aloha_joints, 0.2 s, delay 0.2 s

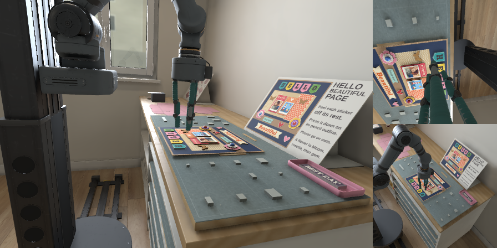R joints 83 -76 29 124 -8 31 38, 383 -198 96, 0 0 -100, -80 -60 0, 35. Torso joints 751. Base. Camera 220 -791 251, 26 93 -25, 97 -25 7
[1.453, -1.321, 0.503, 2.170, -0.148, 0.538, 0.669, 0.28, 0.751, 0.000, 0.000, 0.000]

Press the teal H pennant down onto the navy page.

[1.296, -1.428, 0.296, 2.207, -0.202, 0.743, 0.875, 0.69, 0.751, 0.000, 0.000, 0.000]
